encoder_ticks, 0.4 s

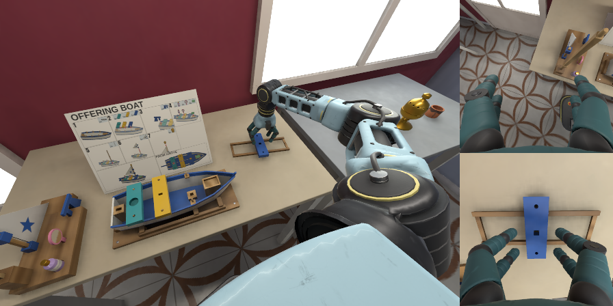R joints 53 67 -61 75 78 -81 122, 484 -482 65, 0 -1 -100, -45 -89 1, 57, tips 19 -37 131, 19 37 131, -19 36 131, -19 -37 131. L joints 117 100 -85 123 -95 97 -70, 401 449 355, 44 13 -89, 3 -99 -13, 112, tips 19 66 131, 19 -66 131, -19 -66 131, -19 66 131. Torso joints 770. Base. Camera 115 -46 617, 52 -38 -76, -59 -81 0
2646,2811,1356,2898,2933,1131,3431,57,19,-37,131,19,37,131,-19,36,131,-19,-37,131,3376,3186,1076,3446,971,3150,1255,112,19,66,131,19,-66,131,-19,-66,131,-19,66,131,770,0,0,2048

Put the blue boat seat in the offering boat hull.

2617,2776,1347,2844,2922,1178,3411,57,19,-37,131,19,37,131,-19,37,131,-19,-37,131,3376,3187,1076,3446,971,3150,1255,112,19,66,131,19,-66,131,-19,-66,131,-19,66,131,770,0,0,2048
